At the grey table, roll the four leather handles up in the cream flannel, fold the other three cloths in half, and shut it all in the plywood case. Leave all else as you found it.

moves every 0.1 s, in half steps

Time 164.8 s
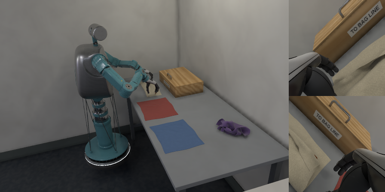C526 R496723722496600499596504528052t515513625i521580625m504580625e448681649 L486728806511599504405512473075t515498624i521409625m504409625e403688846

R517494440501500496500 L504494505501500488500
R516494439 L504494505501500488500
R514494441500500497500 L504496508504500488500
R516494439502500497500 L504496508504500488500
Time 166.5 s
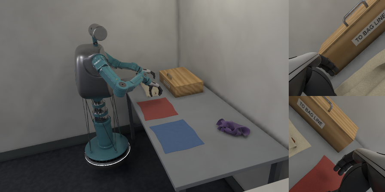C526 R502721701500600499596500528052t515513625i521580625m504580625e441670632 L494727804527596508408528473075t515498624i521409625m504409625e403690843

L528502476
L528500476501500496500
L525502476
L522502474501502498500
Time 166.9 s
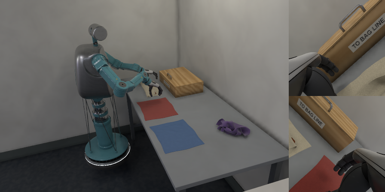C526 R502721701500600499596500528052t515513625i521580625m504580625e441670632 L500727799529595508408530473075t515498624i521409625m504409625e408691837

L520502470501504498500
L518502469
L516500469498504499500
L514500468498506499500
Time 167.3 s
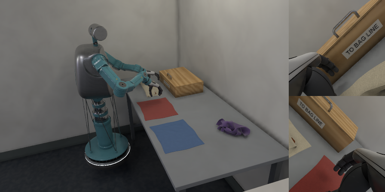C526 R502721701500600499596500528052t515513625i521580625m504580625e441670632 L504727792530595508408531476075t515498624i521409625m504409625e412691832

L512502467
L512502467500504500500
L512500467500504500500e517494480
L511500468500506500500
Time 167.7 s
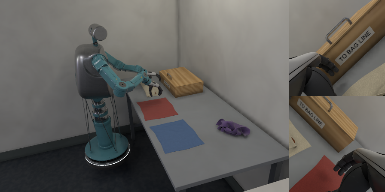C526 R502721701500600499596500528052t515513625i521580625m504580625e441670632 L507728785530595507407531479075t515498624i521409625m504409625e415691827

L511498466500506500500
L511500466500504500500
L509500464500504500500
L508500466500504500500
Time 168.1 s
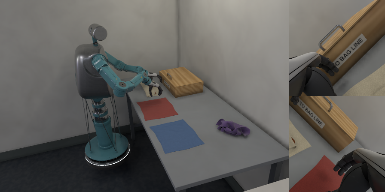C526 R502721701500600499596500528052t515513625i521580625m504580625e441670632 L509728778530595506406531482075t515498624i521409625m504409625e418690822

L510498467500506500500
L510498467500506500500
L508498466500506500500
L509500464
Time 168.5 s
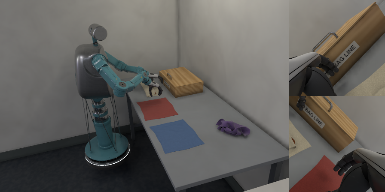C526 R502721701500600499596500528052t515513625i521580625m504580625e441670632 L511727771530595505406531486075t515498624i521409625m504409625e420690817

L509500464500504500500
L508500466500506500500e513490480
L508500466500506500500e513490482
L508498466498506499500
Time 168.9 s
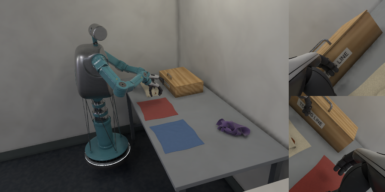C526 R502721701500600499596500528052t515513625i521580625m504580625e441670632 L513728763530595504405531489075t515498624i521409625m504409625e423688812

L508498463500506500500
L508500466500506500500e516486479
L508500466500506500500e519478484
L508500466500506500500e521474486
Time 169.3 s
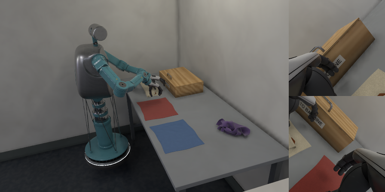C526 R502720701500600499596500528052t515513625i521580625m504580625e441670632 L514727756531595502405531494075t515498624i521409625m504409625e426685807

L506500465500504500500e522474484
L508500466500504500500e522474481
L508500466500506500500e520472480
L508500466500506500500e517472478
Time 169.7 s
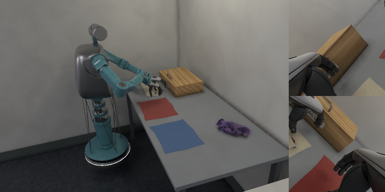C526 R502721701500600499596500528052t515513625i521580625m504580625e441670632 L516728748531595502405531497075t515498624i521409625m504409625e431680803

L508500466500506500500e516474475
L509500464498506499500e510482470
L511500466500506500500
L510500467499506502500
